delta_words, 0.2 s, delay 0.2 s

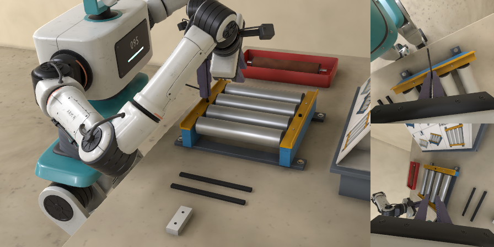R 91 454 981, 22 71 67, -22 71 -67, 22. L 12 649 1271, 0 100 0, 67 0 74, 4. Base. Camera 755, -4 51 86, 100 8 0

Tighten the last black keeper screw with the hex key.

R right 0 L right 5 away 2 cw 41 close 4 B500500500
